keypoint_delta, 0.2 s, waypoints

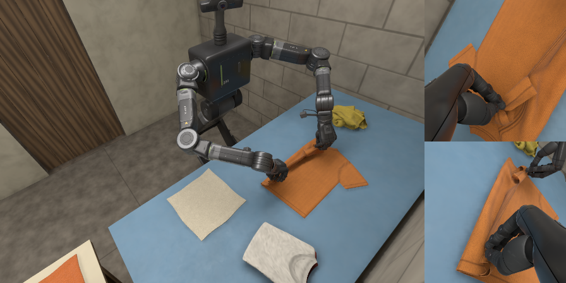R 199 862 648, 0 100 0, 79 0 61, 0, tips 16 35 123, 21 47 125, 5 46 125, -12 47 122, -28 49 110. L 441 841 801, -4 97 24, -20 -24 95, 0, tips 12 -49 121, 21 -44 123, 6 -54 128, -12 -47 122, -28 -49 110. Base. Camera 1712, -6 69 72, 100 9 0

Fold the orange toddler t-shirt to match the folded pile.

R504509495499501499499501499t504534483i497480489m500491494r500500500l500500500 L506517490503498505501499505t508471482i497517490m499516491r500500500l500500500 B500500500
